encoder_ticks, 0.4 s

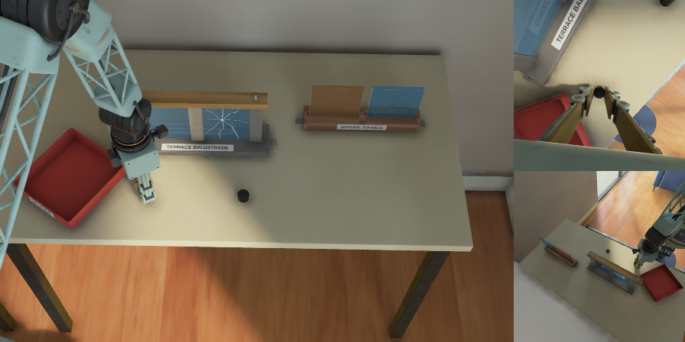R joints 24 44 126 1 10 -142, 590 -246 33, 0 0 -100, -89 -46 0, 28. Torso joints 161. Camera -313 -532 1614, 52 0 -85, 2 -100 1
2319,2547,3481,2056,2161,433,28,161

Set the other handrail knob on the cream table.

2319,2552,3480,2056,2157,434,46,161
